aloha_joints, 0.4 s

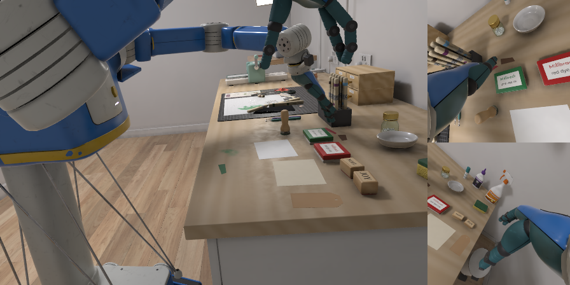R joints 65 63 -32 112 65 -97 52, 577 -203 264, 0 0 -100, 100 0 0, 96, tips 15 -12 123, 21 106 124, 4 106 125. L joints 76 53 -73 85 75 -82 81, 627 180 60, -33 -20 -92, -78 -49 38, 28, tips 55 -104 74, 27 -141 100, 4 -153 103. Torso joints 474. Camera 510 -708 307, -16 93 -32, 99 13 -10
[1.325, 0.926, -1.275, 1.491, 1.310, -1.438, 1.412, 0.30, 0.055, -0.104, 0.074, 0.027, -0.141, 0.100, 0.004, -0.153, 0.103, 1.136, 1.098, -0.552, 1.955, 1.133, -1.699, 0.907, 1.00, 0.015, -0.012, 0.123, 0.021, 0.106, 0.124, 0.004, 0.106, 0.125, 0.474]

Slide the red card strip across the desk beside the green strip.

[1.278, 0.903, -1.290, 1.475, 1.270, -1.393, 1.420, 0.30, 0.055, -0.104, 0.074, 0.026, -0.143, 0.097, 0.004, -0.152, 0.103, 1.136, 1.098, -0.551, 1.956, 1.134, -1.699, 0.907, 1.00, 0.015, -0.012, 0.123, 0.021, 0.106, 0.124, 0.004, 0.106, 0.125, 0.474]
